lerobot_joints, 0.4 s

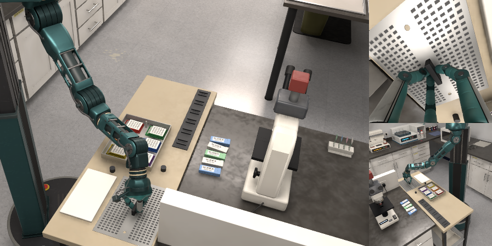R joints 59 42 48 -24 -57 -141, 348 -512 913, -1 0 -100, 0 100 0, 9, tips 0 -9 153, 17 10 153, -8 5 152. Torso joints 775. Base. Camera 220 -1412 2136, 21 72 -66, 97 -21 8
{"j1.pos": 58.5, "j2.pos": 42.0, "j3.pos": 47.9, "j4.pos": -24.2, "j5.pos": -56.7, "j6.pos": -141.1, "grip.pos": 6, "thumb_x.pos": 0.0, "thumb_y.pos": -8.7, "thumb_z.pos": 152.8, "index_x.pos": 17.4, "index_y.pos": 10.0, "index_z.pos": 153.2, "middle_x.pos": -8.3, "middle_y.pos": 4.8, "middle_z.pos": 151.5, "t1.pos": 775.3, "forward.pos": 0.0, "left.pos": 0.0, "turn_left.pos": 0.0}

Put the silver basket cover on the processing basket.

{"j1.pos": 58.5, "j2.pos": 41.2, "j3.pos": 50.1, "j4.pos": -23.8, "j5.pos": -58.1, "j6.pos": -141.8, "grip.pos": 3, "thumb_x.pos": 0.0, "thumb_y.pos": 8.9, "thumb_z.pos": 141.4, "index_x.pos": -7.2, "index_y.pos": -4.3, "index_z.pos": 137.6, "middle_x.pos": 13.2, "middle_y.pos": -7.7, "middle_z.pos": 137.3, "t1.pos": 775.4, "forward.pos": 0.0, "left.pos": 0.0, "turn_left.pos": 0.0}
